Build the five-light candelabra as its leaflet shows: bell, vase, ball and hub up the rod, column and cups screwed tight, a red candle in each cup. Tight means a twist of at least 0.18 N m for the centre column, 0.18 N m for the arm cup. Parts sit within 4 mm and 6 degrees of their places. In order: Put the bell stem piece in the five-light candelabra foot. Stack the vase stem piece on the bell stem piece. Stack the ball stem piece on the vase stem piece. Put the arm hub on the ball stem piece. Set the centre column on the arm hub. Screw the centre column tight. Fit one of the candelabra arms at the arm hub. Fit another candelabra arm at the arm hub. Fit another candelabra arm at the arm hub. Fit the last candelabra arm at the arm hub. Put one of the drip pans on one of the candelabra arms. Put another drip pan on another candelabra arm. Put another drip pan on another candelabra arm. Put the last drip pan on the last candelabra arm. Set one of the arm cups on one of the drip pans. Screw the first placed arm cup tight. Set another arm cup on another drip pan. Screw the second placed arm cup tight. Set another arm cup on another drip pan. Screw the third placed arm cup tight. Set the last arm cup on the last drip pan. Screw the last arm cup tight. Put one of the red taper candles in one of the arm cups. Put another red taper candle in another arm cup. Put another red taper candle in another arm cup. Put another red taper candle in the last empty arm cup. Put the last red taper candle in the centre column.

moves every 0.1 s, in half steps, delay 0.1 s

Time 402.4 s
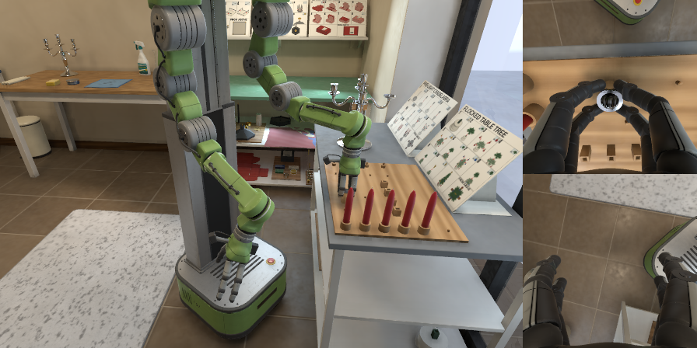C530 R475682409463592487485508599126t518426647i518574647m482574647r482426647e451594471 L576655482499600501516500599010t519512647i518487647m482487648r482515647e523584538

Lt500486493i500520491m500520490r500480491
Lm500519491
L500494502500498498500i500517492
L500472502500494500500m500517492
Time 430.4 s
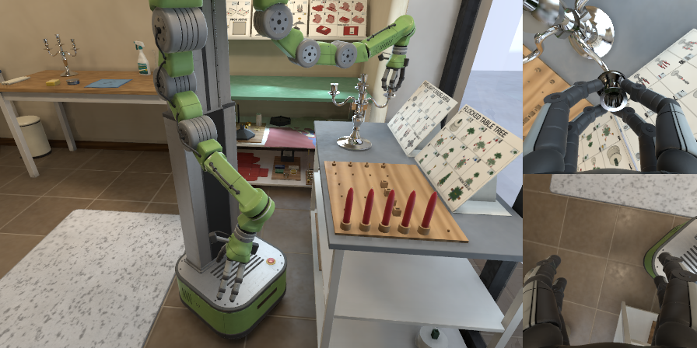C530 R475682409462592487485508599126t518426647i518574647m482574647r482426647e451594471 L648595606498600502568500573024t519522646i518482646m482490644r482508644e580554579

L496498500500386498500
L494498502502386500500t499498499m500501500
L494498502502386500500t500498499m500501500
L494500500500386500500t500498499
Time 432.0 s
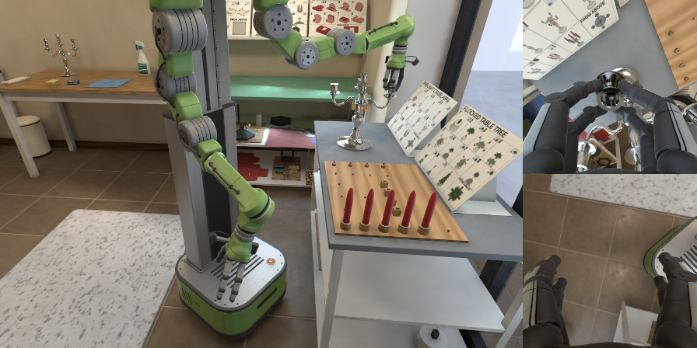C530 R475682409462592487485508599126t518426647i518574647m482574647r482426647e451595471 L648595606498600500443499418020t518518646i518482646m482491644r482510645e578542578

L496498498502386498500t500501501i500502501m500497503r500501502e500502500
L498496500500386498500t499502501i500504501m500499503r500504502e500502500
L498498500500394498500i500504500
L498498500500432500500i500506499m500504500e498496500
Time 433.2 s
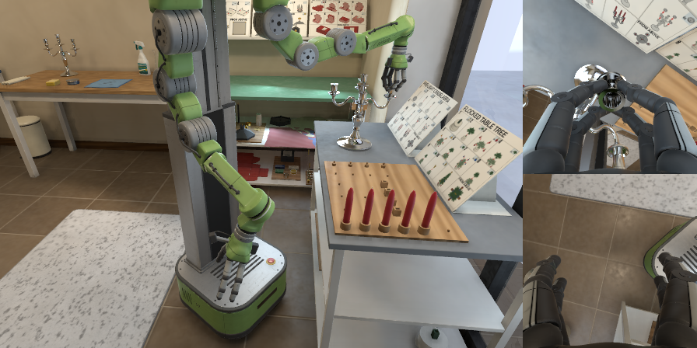C530 R475682409462592487485508599126t518426647i518574647m482574647r482426647e451595471 L648595607499600501540501408011t519516646i518489646m482498644r482507644e578542578

L498494498498586500500i500520491m500512494r500488495
L498496498498610500500
L498496498498614500500m500511495
L498496498498616502500
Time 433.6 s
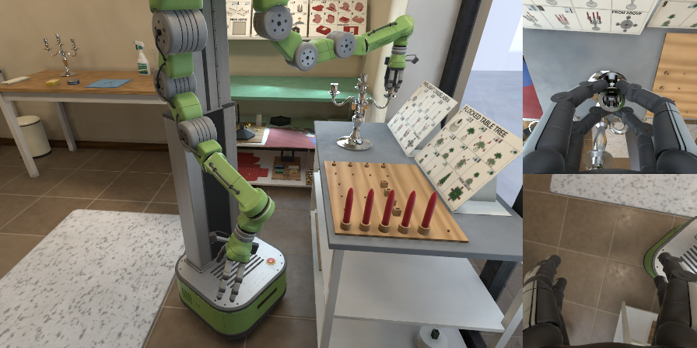C530 R475682409462592487485508599126t518426647i518574647m482574647r482426647e451595471 L648595607499600501480500402011t519516646i518489646m482499644r482506644e578544578

L498496500498614502500
L496496500500614502500
L496498500500614500500t499487495i500521490m500510495
L496498500498614502500
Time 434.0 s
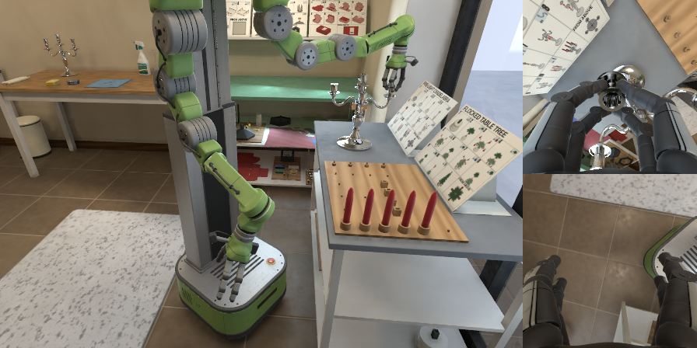C530 R475682409462592487485508599126t518426647i518574647m482574647r482426647e451595471 L648595606498600501415499448011t519516646i518489646m482500644r482506645e579547578

L494498500498612502500t499488495m500513492r500486492
L494498502498614502500
L494500502500614502500
L494500502500614502500
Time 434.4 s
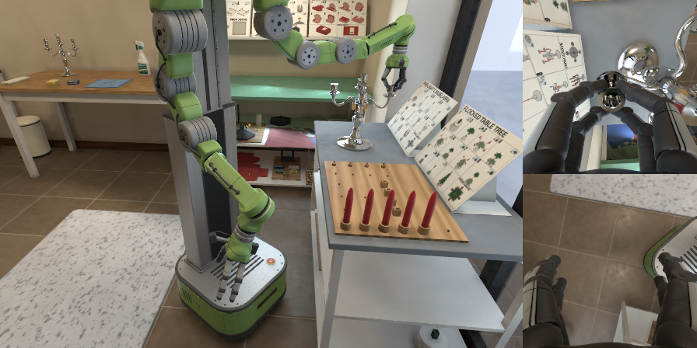C530 R475682409462592487485508599126t518426647i518574647m482574647r482426647e451595471 L648595606498600500404498527011t519515646i518489646m482499644r482505644e579550579

L494502500498610502500
L494502502498596502500
L494502502500580500500
L494502502500570500500
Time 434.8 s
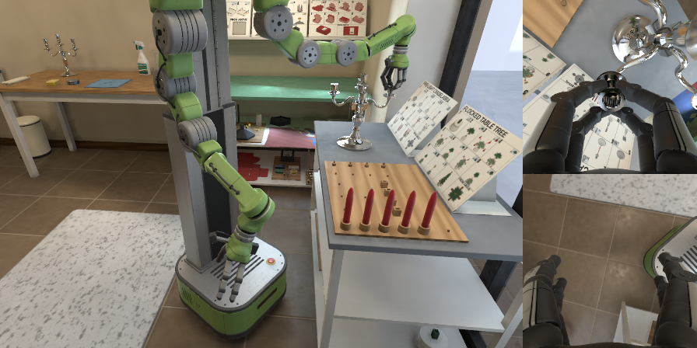C530 R475682409462592487485508599126t518426647i518574647m482574647r482426647e451595471 L649595606498600501447498585011t519515645i518489646m482499644r482505644e580552579

L494502502500568500500
L494502502500568500500
L492502501500568500500
L492502499500566502500
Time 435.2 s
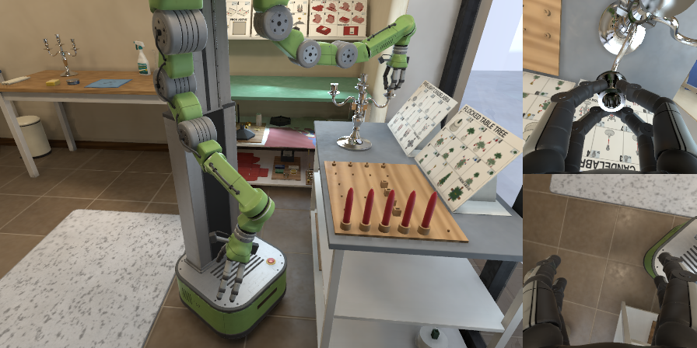C530 R475682409462592487485508599126t518426647i518574647m482574647r482426647e451595471 L649595606498600501493499600011t519515645i518489646m482500644r482505644e580554579

L494502500500566502500
L494502502500568500500
L494502502500564500500
L494502502500540500500
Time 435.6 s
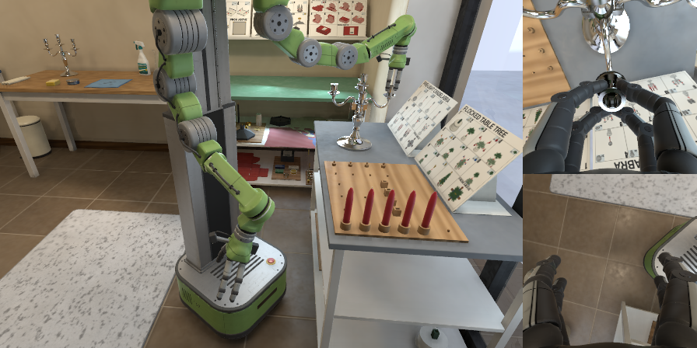C530 R475682409462592487485508599126t518426647i518574647m482574647r482426647e451595471 L648595606498600502541499591010t519516645i518489646m482500643r482506644e581555579

hold
L494500500498502500500i501521490r500486493
Li501521490
Li501521490
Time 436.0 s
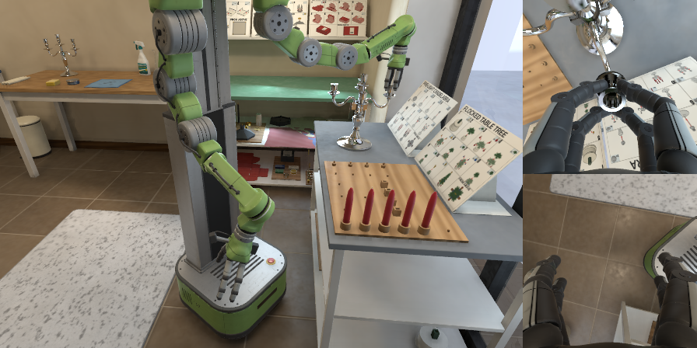C530 R475682409462592487485508599126t518426647i518574647m482574647r482426647e451595471 L648595606498600501552500585011t519516646i518489646m482500643r482506644e581556579

Li502521490
Li502521490
Li502521490
Li502521490
L496500500500510500500i502520490
Re500502500 L496500500500532500500i502520490e498496498
L496500500500550500500t499488496i502520490
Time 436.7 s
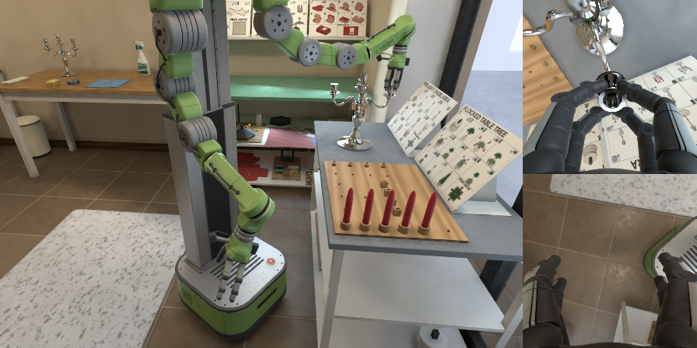C530 R475682409462592487485508599126t518426647i518574647m482574647r482426647e451595471 L648595606498600501554500584011t519516646i518489646m482500643r482506644e581556579

L494500500500558500500t499490496i502519491m500510494r500487494
L496500500498560500500t499488495i502520490m500512493r500486493
L496500502498560500500i502520490
L496498502498548500500i502520491
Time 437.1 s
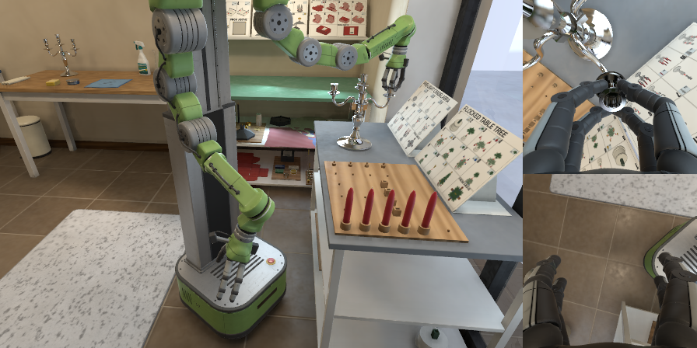C530 R475682409462592487485508599126t518426647i518574647m482574647r482426647e451595471 L648595606498600502582501557011t519516646i518490646m482500643r482506644e581556579

L496498500500526500500i502520491
Lt499492497i503514494m500506497r500491496
Li503515494m500507497r500490496
Li503515494m500506497r500491496
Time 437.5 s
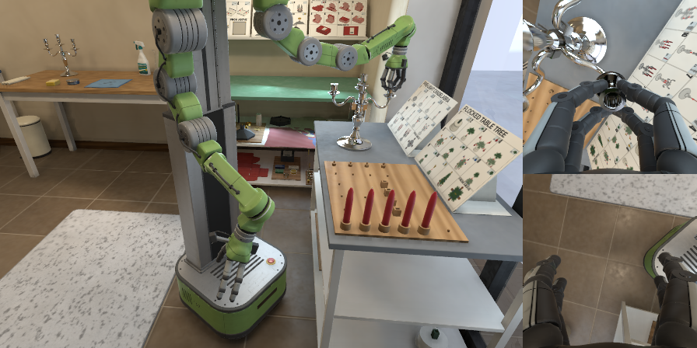C530 R475682409462592487485508599126t518426647i518574647m482574647r482426647e451595471 L648595606498600502593501537011t519516646i518489646m482500643r482506644e581556579

Li503515494
Lt499491497i503516493m500508496r500490495
Li503515493m500507496r500491496
Li503515493
L496498500500502498500i503516493m500508496r500490496
L496498500500522498500t499489496i503517492m500509495r500488494
L496496500498544500500t499491497i503514494m500507497r500491496
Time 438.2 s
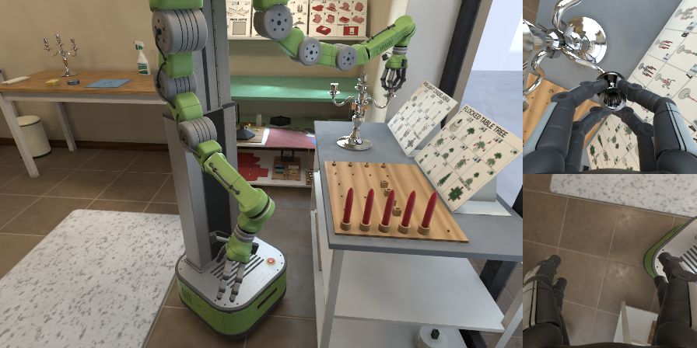C530 R475682409462592487485508599126t518426647i518574647m482574647r482426647e451595471 L648595606499600502593501537012t519517646i518489646m482500644r482506645e581557579

L496496500498558502500i503514494
L496498500498560500500i503515494
L498496500500560500500i503516493m500508495r500490495
L496496500500556500500i503515494m500507496r500491496
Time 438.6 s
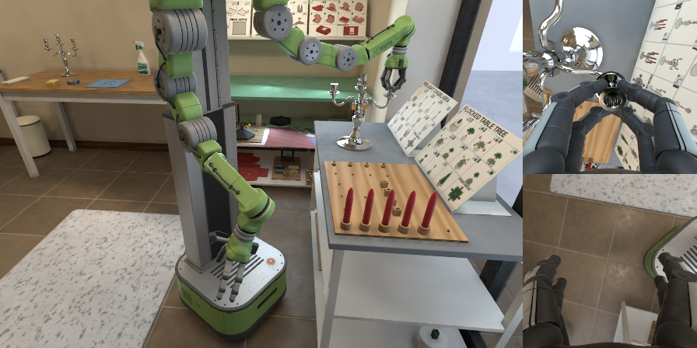C530 R475682409462592487485508599126t518426647i518574647m482574647r482426647e451595471 L648595606499600501600501501012t519517646i518489646m482500644r482506645e581557579

L498496500500538500500i503515494
Lt498490496i503517492m500509495r500490495
Lt498492497i503516493m500507496r500492496
Lt499491497i503518492m500509495r500490495
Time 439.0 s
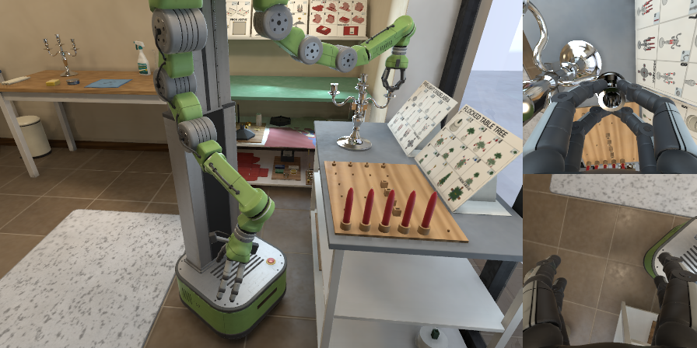C530 R475682409462592487485508599126t518426647i518574647m482574647r482426647e451595471 L648595606499600502596502473012t519516646i518489647m482499644r482505645e581558579

Lt499489496i503519491m500511494r500488494
Lt499488495i503521490m500513493r500487493
Li503521490
Li503521490
Li503521490
Lt499493497i502513495m500508496r500492496
Lt500499499i500502499m500501499r500499499
Lt500501500i500499500m500499500r500501500
Lt500501500i500499500m500498500r500502500
Lt500502500i500499500m500498500r500502500
Lt500503500i500498499m500497500r500503500
Lt500508500i500491499m500486501r500514501
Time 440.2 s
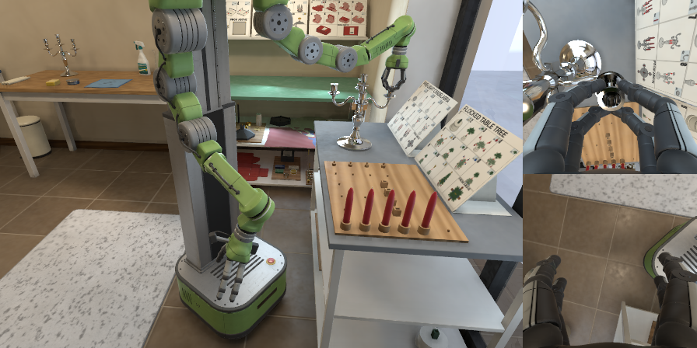C530 R475682409462592487485508599126t518426647i518574647m482574647r482426647e451595471 L648595606499600502596502474016t519518646i518486647m482498644r482506644e581558579

Li500491499m500477502r500518502
Lt500504500i500491499m500476501r500517502
Lt500499500i500497500m500485501r500508501
Lt500496501i500500501m500497501r500501501
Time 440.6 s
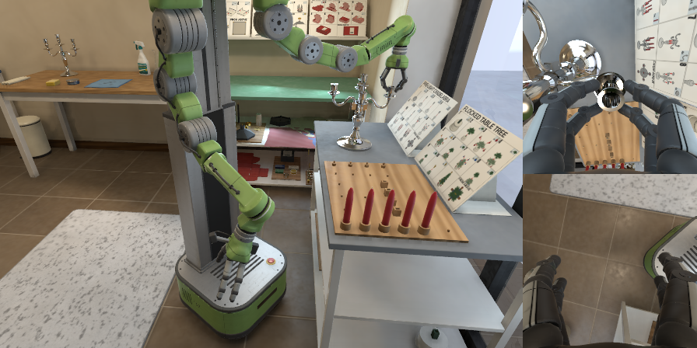C530 R475682409462592487485508599126t518426647i518574647m482574647r482426647e451595471 L648595606499600502596502474032t519526646i518478646m482479646r482522646e581558579

Lt500497500i500502501m500503501
Lr500498500
Lm500503500
Lr500499500
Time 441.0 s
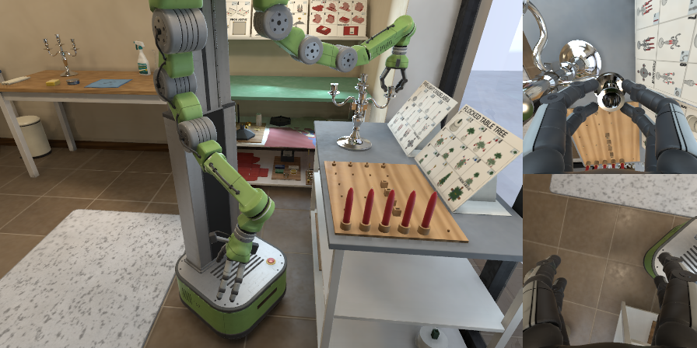C530 R475682409462592487485508599126t518426647i518574647m482574647r482426647e451595471 L648595606499600502596502474029t519522647i518478647m482476647r482523647e581558579

L496498500500484500500
L496498500500442498500
L496496500500406498500
L496496500502390498500
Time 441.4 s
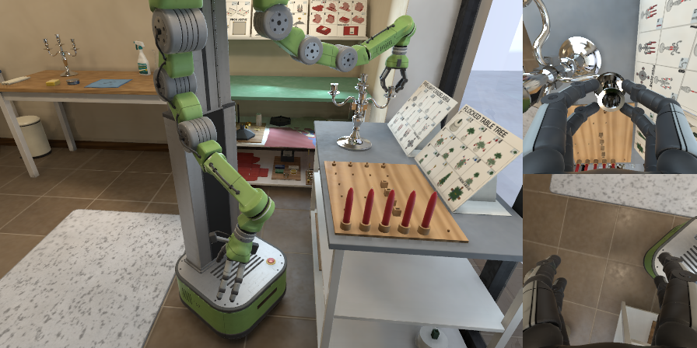C530 R475682409462592487485508599126t518426647i518574647m482574647r482426647e451595471 L648595606499600501600501491028t519522646i518478647m482478646r482522647e581557579

L496496500502386498500
L496498498502386500500
L496496500500386500500
L496498500500386498500
